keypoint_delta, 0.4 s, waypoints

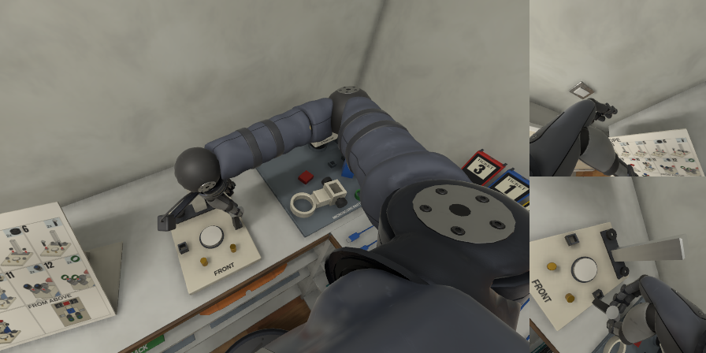R -75 506 311, 54 84 -3, -60 41 68, 16, tips 15 31 124, 24 61 125, 5 62 125, -10 43 55, -22 42 51. L -475 200 176, 0 100 0, 65 0 -76, 96, tips 15 12 123, 21 -106 124, 4 -106 125, -13 -107 122, -28 -104 102. Base. Head -40 50. Camera 643, 0 77 64, 100 0 0

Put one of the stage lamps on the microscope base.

R409501485481508480506495465t501521493i498489496m500488495r500500500l501499500 L500500500500499500500499500 B500500500 E500499
